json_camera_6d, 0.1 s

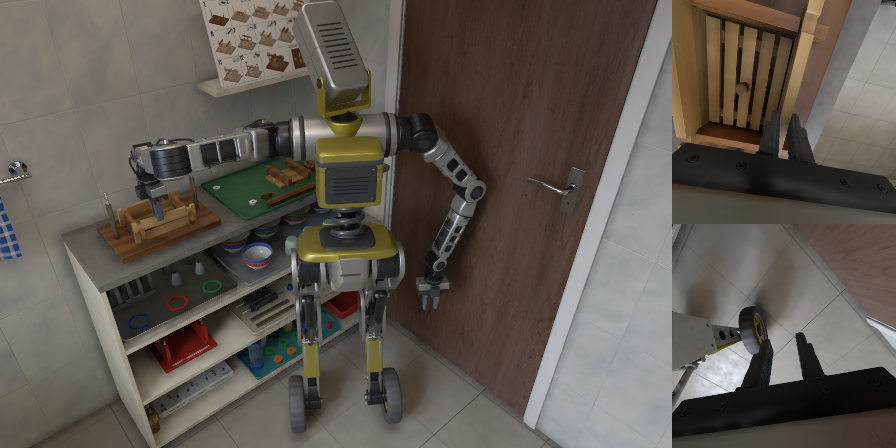R 348 301 1869, 0 84 55, 99 -6 9, 30. L -549 -26 1555, 0 84 55, 66 41 -63, 11. Base. Camera 1743, 0 -84 -55
{"right": {"position": [0.348, 0.301, 1.869], "rotation": [-0.105, -0.547, 0.831, 0.994, -0.060, 0.087], "gripper": 0.030}, "left": {"position": [-0.549, -0.026, 1.555], "rotation": [0.756, -0.358, 0.548, 0.655, 0.413, -0.633], "gripper": 0.011}, "base": [0.000, 0.000, 0.000]}

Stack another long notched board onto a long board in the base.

{"right": {"position": [0.348, 0.301, 1.869], "rotation": [-0.105, -0.547, 0.831, 0.994, -0.060, 0.086], "gripper": 0.030}, "left": {"position": [-0.549, -0.022, 1.558], "rotation": [0.756, -0.358, 0.548, 0.654, 0.414, -0.632], "gripper": 0.000}, "base": [0.000, 0.000, 0.000]}
